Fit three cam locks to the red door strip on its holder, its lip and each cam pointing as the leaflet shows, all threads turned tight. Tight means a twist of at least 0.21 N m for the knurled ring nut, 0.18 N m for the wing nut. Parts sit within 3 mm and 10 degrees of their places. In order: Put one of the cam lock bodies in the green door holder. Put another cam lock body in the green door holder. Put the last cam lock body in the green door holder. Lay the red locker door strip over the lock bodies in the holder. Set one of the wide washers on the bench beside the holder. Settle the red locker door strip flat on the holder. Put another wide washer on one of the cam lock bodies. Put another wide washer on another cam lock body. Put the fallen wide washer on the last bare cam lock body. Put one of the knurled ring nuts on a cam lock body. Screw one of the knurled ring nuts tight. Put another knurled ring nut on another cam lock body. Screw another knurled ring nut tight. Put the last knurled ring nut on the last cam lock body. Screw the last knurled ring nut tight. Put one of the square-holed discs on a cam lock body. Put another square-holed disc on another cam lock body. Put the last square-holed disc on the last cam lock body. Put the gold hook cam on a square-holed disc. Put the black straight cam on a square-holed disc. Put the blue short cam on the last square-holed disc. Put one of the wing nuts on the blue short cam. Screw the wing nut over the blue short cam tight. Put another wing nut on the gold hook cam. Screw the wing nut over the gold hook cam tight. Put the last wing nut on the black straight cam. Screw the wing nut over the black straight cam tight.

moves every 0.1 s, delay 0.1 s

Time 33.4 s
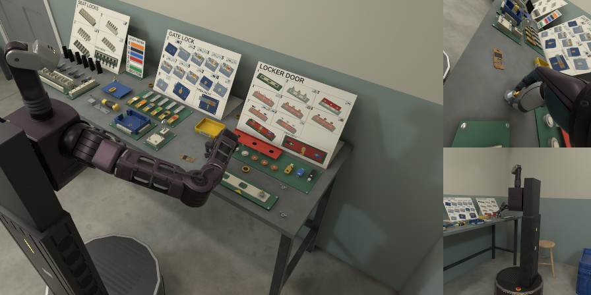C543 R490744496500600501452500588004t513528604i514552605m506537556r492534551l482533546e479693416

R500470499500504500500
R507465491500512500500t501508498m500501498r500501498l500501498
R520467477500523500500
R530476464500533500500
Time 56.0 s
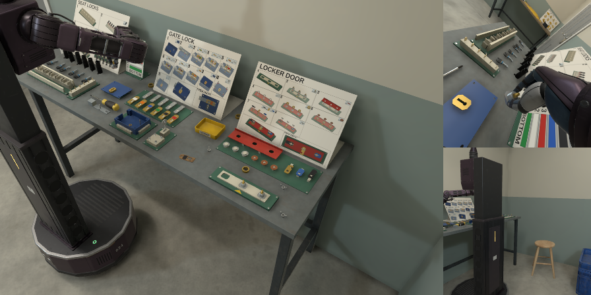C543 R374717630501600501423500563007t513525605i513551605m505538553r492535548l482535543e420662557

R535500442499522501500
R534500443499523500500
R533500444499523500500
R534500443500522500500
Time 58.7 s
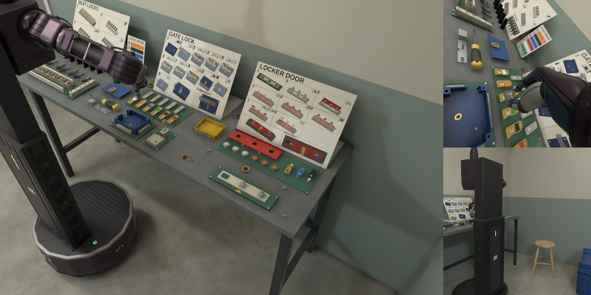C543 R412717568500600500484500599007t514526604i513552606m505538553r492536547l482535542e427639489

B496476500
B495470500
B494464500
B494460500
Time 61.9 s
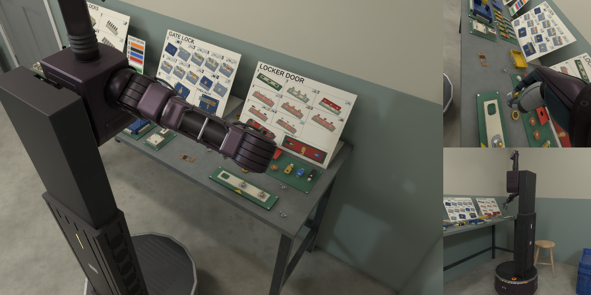C543 R502717476500600500484500599007t514526604i513552606m505538553r492536547l482535542e517639397

hold
hold
R499505500
R499513499
R500526498
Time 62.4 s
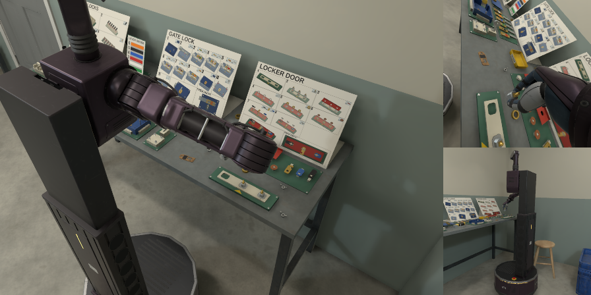C543 R502719476500600500484500599007t514526604i513552606m505538553r492536547l482535542e517640398

R501536497
R501538497
R501534497
R501524498
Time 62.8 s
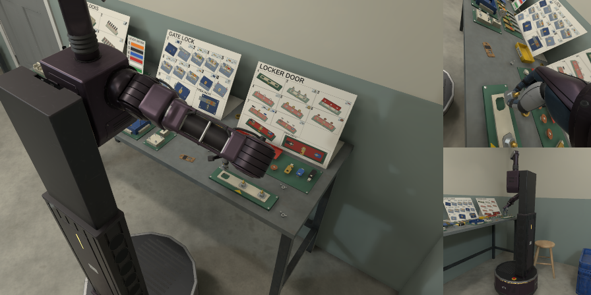C543 R503733475500600500484500599007t514526604i513552606m505538553r492536547l482535542e516648401

R500514499
R499506500
R499502500
hold
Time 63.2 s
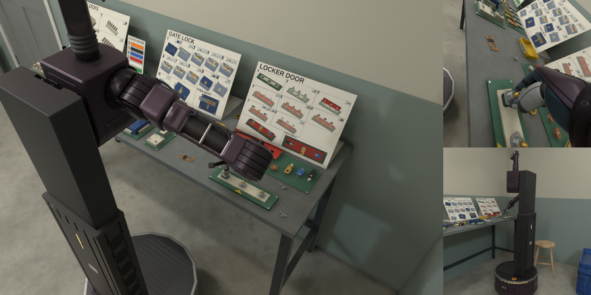C543 R503737474500600500484500599007t514526604i513552606m505538553r492536547l482535542e516650402

R500500501
hold
hold
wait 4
R498503500500499504500
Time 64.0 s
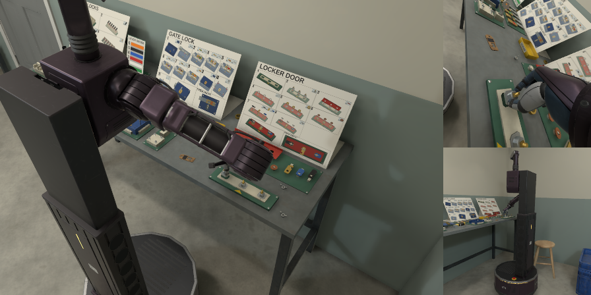C543 R503738474500600500484500599007t514526604i513552606m505538553r492536547l482535542e516650402

R498505500500498507500
R499505501500498509500
R501504501499500508500
R503504500498501507500
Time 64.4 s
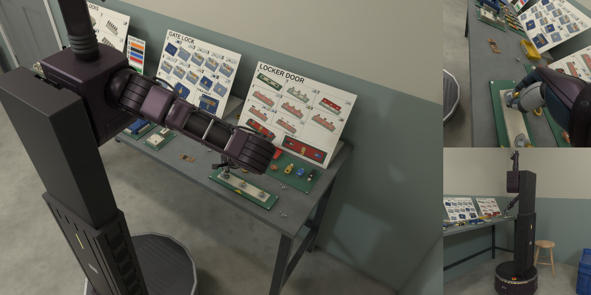C543 R503740474489599500482498598007t513526604i513552606m505538553r492536547l482535542e519648407

R502503500498501507500e503499508
R500501501500500505500
R500500503
R500500502
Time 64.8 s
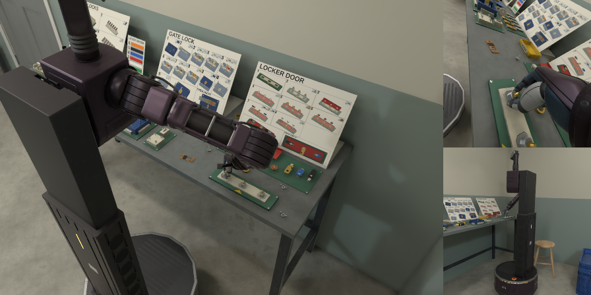C543 R504741474483598499483498598007t513526604i513552606m505538553r492536547l482535542e519648409

R501500502
R500501501500500496500e505493509
R497501501501500493500
R494499503503500492500
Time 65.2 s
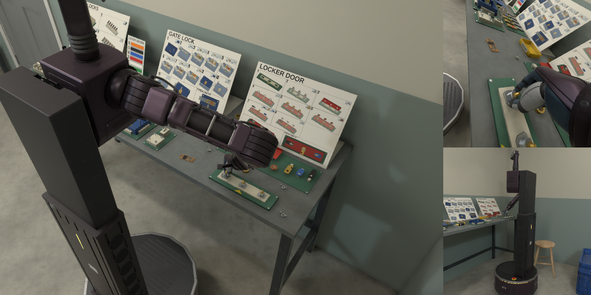C543 R504741475487599500483498598007t514526604i514552606m505538553r492536547l482535542e521646413

R495500501502500492500e509485524
R498501499500500491500e506489518
R498502498500500492500
R497502499500500495500
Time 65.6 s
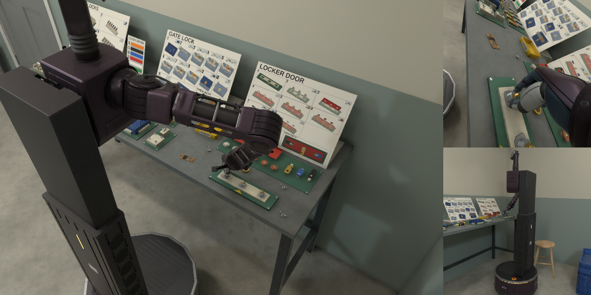C543 R504742475498600502483498598007t513525605i514551606m505538553r492536547l482535542e524641421

hold
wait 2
Rt500505499i500496499
Rt500499500i500499500
Rt500498500i500502500e499502494
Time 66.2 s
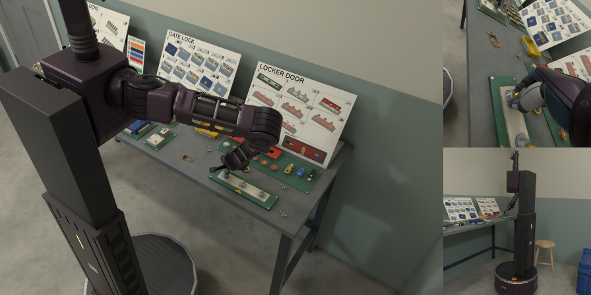C543 R503742475500600502483498598007t513525605i513552606m505538553r492536547l482535542e525641422

Rt500496500i500504500
Rt500490500i500512500m500500502r500500501l500500501
Rt500488500i500512499m500497504r500497503l500499502
Rt499488500i499512499m500498506r500499504l500498505
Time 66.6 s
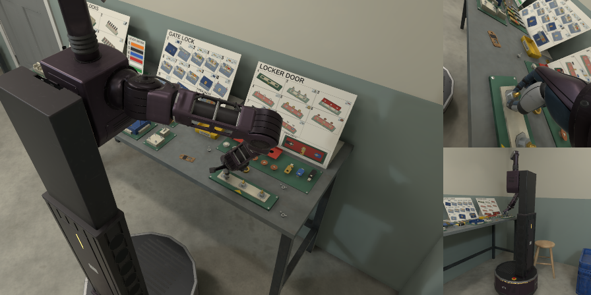C543 R503742474500600502483498598017t513519605i513559606m505538554r492536547l482535543e524642421

Rt499492499i499504499m500499506r500497504l500499503
Ri499499500m500501505r500500505l500500502
Rt500501500l501500501
Rt500505500m500501502
